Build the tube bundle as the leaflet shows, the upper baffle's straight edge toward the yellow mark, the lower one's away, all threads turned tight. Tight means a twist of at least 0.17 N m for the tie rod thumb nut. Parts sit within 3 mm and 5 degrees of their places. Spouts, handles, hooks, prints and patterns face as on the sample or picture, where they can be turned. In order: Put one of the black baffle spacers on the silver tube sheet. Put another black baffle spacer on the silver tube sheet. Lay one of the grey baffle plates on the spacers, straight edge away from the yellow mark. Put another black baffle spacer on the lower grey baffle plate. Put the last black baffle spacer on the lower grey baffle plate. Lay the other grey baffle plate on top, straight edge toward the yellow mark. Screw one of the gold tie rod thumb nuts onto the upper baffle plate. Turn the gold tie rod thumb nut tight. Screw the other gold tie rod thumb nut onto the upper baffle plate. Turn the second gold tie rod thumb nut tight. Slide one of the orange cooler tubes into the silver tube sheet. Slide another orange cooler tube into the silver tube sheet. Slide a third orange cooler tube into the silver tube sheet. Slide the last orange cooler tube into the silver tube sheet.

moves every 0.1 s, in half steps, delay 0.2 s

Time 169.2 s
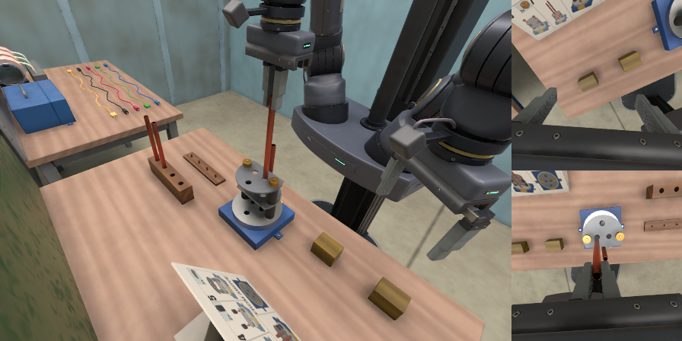C540 R513551357500600500431500572012e541476428 L563572306499600500481500598110e623475341

R501520504
R501530504
R502542502498500502500
R500552502
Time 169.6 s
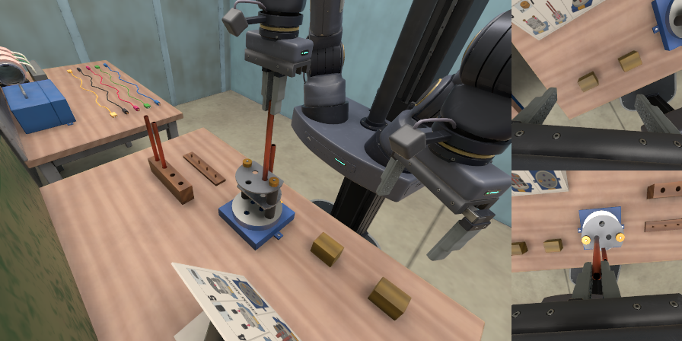C540 R513555357500600500431500572012e541477428 L563572306499600500481500598110e623475341

R500558502
R500560502
R502562502
R502560502
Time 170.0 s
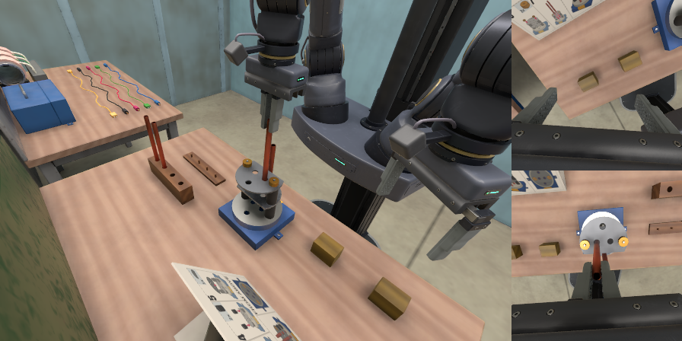C540 R513565357499600499431500572012e540478425 L563572306499600500481500598110e623475341

R500560502
R500550502
R500534502
R502522502
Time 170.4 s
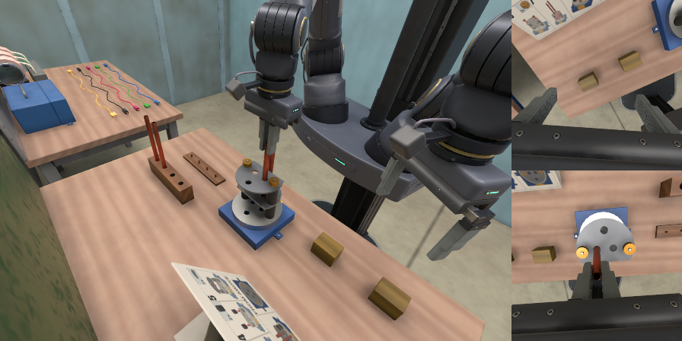C540 R513579357499600499431500572012e538481420 L563572306499600500481500598110e623475341

R502516502
hold
hold
hold
